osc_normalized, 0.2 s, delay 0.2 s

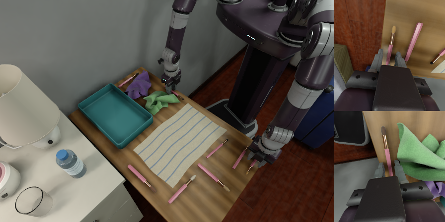R 462 -69 12, -1 -1 -100, 96 29 -1, 30. L 371 442 15, -1 0 -100, 28 -96 0, 36. Base. Camera 834 550 790, -29 -52 -80, -86 50 -2

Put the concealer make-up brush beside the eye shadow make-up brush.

[0.000, 0.000, 0.000, 0.000, 0.000, 0.000, 0.36, 0.000, 0.000, -0.009, 0.000, 0.000, 0.000, 0.23, 0.000, 0.000, 0.000]
